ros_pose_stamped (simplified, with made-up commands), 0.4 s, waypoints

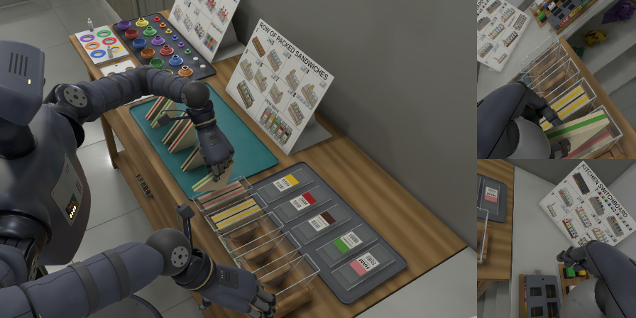R 493 -274 302, 0 0 -100, 100 0 0, 96, tips 15 -12 123, 21 106 124, 4 106 125, -13 107 122, -28 104 102. L 434 176 175, 1 1 -100, -50 86 0, 6, tips 15 -32 124, 16 -62 125, 7 -45 63, -10 -43 56, -22 -42 51. Base. Camera 491 -704 1111, 1 71 -71, 100 -1 0
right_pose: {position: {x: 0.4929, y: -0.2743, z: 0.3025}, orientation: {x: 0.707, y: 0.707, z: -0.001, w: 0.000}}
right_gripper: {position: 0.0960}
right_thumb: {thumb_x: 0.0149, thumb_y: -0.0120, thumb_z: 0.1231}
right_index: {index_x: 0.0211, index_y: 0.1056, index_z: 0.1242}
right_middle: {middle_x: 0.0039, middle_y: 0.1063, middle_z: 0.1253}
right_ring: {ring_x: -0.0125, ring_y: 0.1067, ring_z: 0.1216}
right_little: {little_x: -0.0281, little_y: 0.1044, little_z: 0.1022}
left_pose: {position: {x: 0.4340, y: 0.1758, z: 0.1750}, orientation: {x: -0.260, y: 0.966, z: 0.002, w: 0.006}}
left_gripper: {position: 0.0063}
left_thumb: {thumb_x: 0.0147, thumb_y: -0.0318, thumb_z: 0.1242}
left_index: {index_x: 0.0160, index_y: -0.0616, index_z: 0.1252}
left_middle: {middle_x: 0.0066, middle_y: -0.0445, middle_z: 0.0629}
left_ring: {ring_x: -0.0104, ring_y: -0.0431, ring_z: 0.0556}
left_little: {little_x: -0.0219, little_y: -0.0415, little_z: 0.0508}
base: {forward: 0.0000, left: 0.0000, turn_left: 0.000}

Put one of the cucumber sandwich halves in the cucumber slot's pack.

right_pose: {position: {x: 0.4923, y: -0.2747, z: 0.3025}, orientation: {x: 0.707, y: 0.707, z: 0.000, w: 0.000}}
left_pose: {position: {x: 0.4856, y: 0.0876, z: 0.1839}, orientation: {x: -0.256, y: 0.956, z: -0.038, w: -0.135}}
left_gripper: {position: 0.0000}
left_thumb: {thumb_x: 0.0154, thumb_y: -0.0410, thumb_z: 0.1213}
left_index: {index_x: 0.0174, index_y: -0.0516, index_z: 0.1221}
left_middle: {middle_x: 0.0066, middle_y: -0.0446, middle_z: 0.0628}
left_ring: {ring_x: -0.0107, ring_y: -0.0435, ring_z: 0.0554}
left_little: {little_x: -0.0213, little_y: -0.0408, little_z: 0.0510}
base: {forward: 0.0000, left: 0.0001, turn_left: 0.000}
